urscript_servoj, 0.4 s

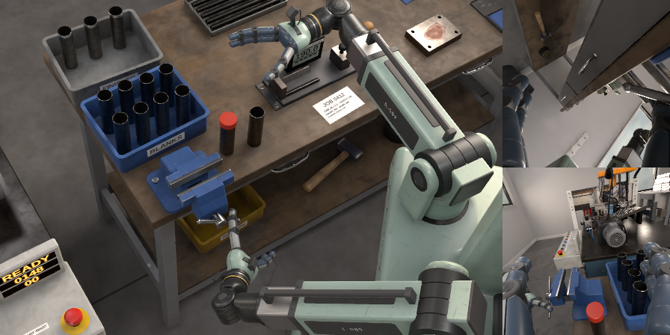R joints 50 92 45 86 -95 8, 521 -353 1203, 70 71 -8, 70 -71 -11, 126, tips 0 -75 146, 12 74 147, -12 74 147. L joints -4 56 65 74 -78 102, 444 -88 852, -3 -94 -34, 68 -27 68, 126, tips 0 82 142, 12 -74 147, -12 -74 147. Torso joints 693. Camera 356 793 2477, 7 -55 -83, -98 -21 6
servoj([0.8671, 1.6141, 0.045, 1.4938, -1.6587, 0.1464]) # right
rq_move(0) # right
set_thumb([0.000, -0.075, 0.146]) # right
set_index([0.012, 0.074, 0.147]) # right
set_middle([-0.012, 0.074, 0.147]) # right
servoj([-0.0689, 0.9846, 0.065, 1.2990, -1.3592, 1.7774]) # left
rq_move(0) # left
set_thumb([0.000, 0.082, 0.142]) # left
set_index([0.012, -0.074, 0.147]) # left
set_middle([-0.012, -0.074, 0.147]) # left
set_torso([0.693])

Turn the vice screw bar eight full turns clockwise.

servoj([0.8655, 1.6154, 0.046, 1.4939, -1.6576, 0.1480]) # right
servoj([0.0559, 1.0215, 0.123, 1.2212, -1.4675, 1.8074]) # left
rq_move(7) # left
set_thumb([0.000, 0.066, 0.149]) # left
